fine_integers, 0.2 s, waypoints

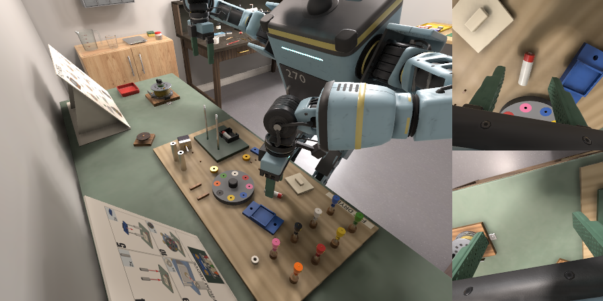R 362 -310 231, 0 0 -100, 1 100 0, 110. L 475 233 59, -1 0 -100, 90 44 0, 57. Base. Camera 800 510 522, -42 -65 -64, -83 56 -3
36187,-31028,23090,153,31376,-50,11000,47499,23303,5861,-16633,-26580,0,5678,0,0,0

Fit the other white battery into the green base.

36196,-31010,23115,153,31372,-53,11000,47450,23303,5474,-16679,-26557,3,5678,-7,-7,2
